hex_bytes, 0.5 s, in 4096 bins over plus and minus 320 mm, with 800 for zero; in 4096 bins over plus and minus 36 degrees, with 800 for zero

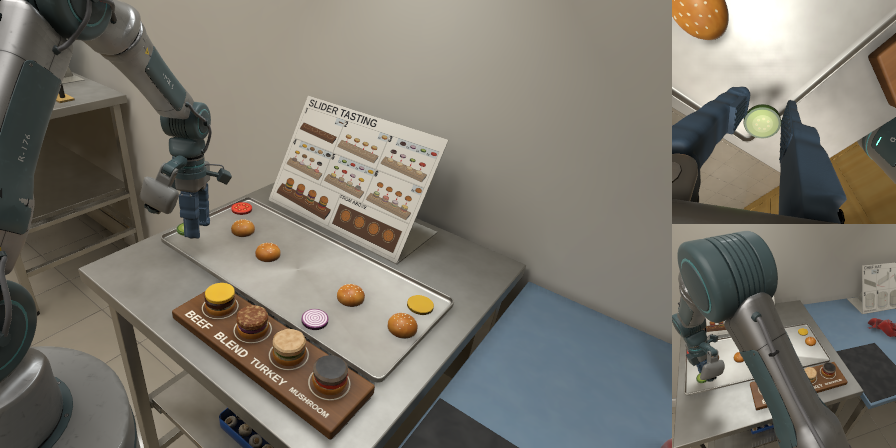R -281 585 888, -1 99 -11, -13 -11 -99, 42. Base. Camera 648, 3 52 85, 100 -6 0

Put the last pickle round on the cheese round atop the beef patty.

9E1AA67B98008008009A4800800800
